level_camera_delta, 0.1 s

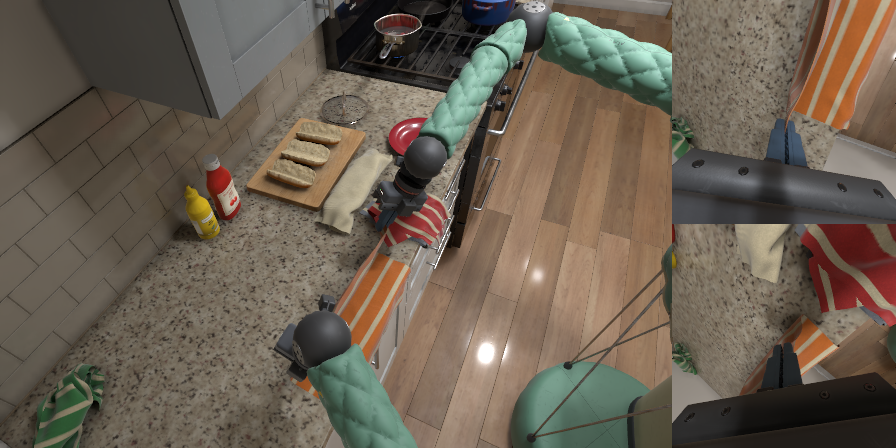R 44 803 661, -44 89 -11, 85 45 29, 2. L -137 802 332, -32 92 22, 81 38 -43, 2. Base. Camera 1366, -6 76 64, 100 8 0

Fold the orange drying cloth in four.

R520509490507494510498 L520508489506500511498
